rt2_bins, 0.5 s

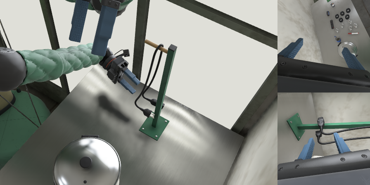R 749 327 1005, 99 -6 -15, 15 14 98, 55. L 882 2 1619, 27 -65 -71, -80 26 -54, 110. Camera 1161 -227 2006, -32 45 -83, 76 65 7

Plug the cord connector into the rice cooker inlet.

0 162 136 116 126 125 131 128 128 129 128 128 128 128 0
